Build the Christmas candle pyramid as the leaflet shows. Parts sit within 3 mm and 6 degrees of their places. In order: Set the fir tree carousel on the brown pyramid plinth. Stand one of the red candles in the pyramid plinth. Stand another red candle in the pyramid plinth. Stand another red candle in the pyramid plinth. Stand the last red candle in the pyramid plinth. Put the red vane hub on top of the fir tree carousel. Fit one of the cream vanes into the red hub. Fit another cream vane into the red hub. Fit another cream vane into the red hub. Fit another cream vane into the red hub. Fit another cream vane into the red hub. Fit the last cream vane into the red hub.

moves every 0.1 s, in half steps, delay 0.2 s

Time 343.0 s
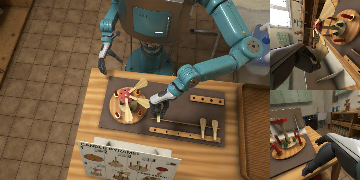C571 R462733368547566441424496435096t515488623i521606624m504606625e470720483 L520695290501576435600499499001t515465624i516444626m507455563e606663348

L419490580502492502500t503486496e431494484
L421498584502492502500e428496486
L424502585500492502500e422500490
L429504582501492504500
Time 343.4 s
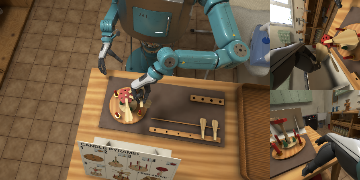C571 R462733368547566441424496435096t515488623i521606624m504606625e470719483 L501689305503578437600501506001t515465624i516444626m507455563e592662344

L444510565502494502500
L462520545502496502500
L480528522
L494530509
